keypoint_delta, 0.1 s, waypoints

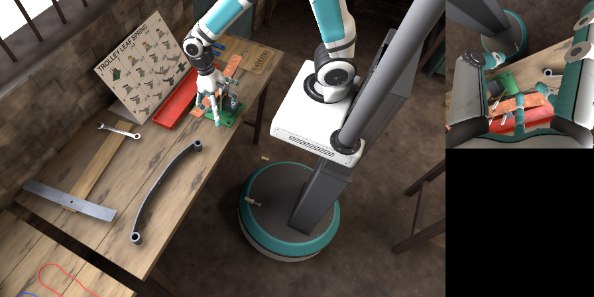R -13 848 718, 28 94 -20, -91 33 25, 72, tips 0 -53 147, 113 -37 129, 23 32 142, -23 32 142, -113 -37 129. Base. Camera 1923, 0 85 53, 100 0 0

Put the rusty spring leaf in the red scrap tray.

R494501551488505505508496501t500511497i500500500m497497494r503496494l500500500 B500500500
